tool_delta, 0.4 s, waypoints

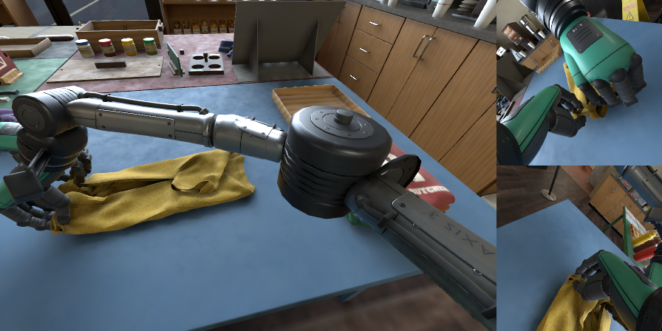R -325 341 192, 2 100 1, -96 2 -29, 0, tips 16 43 122, 21 58 125, 4 56 124, -13 53 122, -28 55 109. L -359 341 292, 12 99 2, -95 12 -29, 4, tips 16 -41 122, 21 -60 125, 4 -60 125, -13 -56 122, -28 -58 109. Base. Head -6 30. Camera 377, 2 71 70, 100 -3 0

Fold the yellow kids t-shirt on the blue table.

R501485459498501500500t501509497i499492497m500498499r500500500l500499500 L498482462499499500496t500490497i499509497m500504499r500501500l500500500 B500500500
